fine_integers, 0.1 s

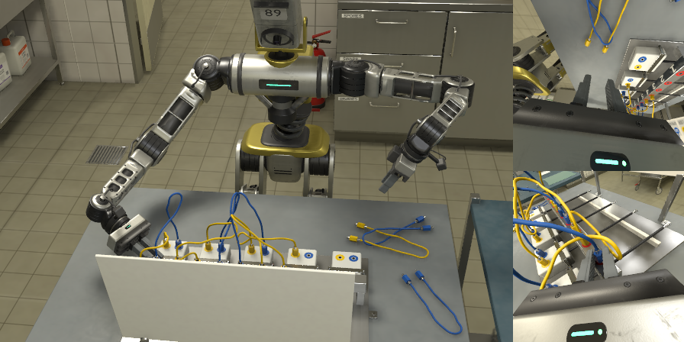R 625 -262 103, 42 81 -40, 89 -46 2, 15. L 377 320 203, -8 -47 -88, 98 -18 0, 28. Base. Camera 1820 221 1240, -81 -14 -57, -15 99 -4
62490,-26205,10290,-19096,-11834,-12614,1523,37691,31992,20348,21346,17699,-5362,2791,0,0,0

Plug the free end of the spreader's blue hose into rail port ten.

62493,-26307,9113,-19290,-11862,-12363,46,37894,31898,20311,21357,17720,-5384,2791,14,0,0
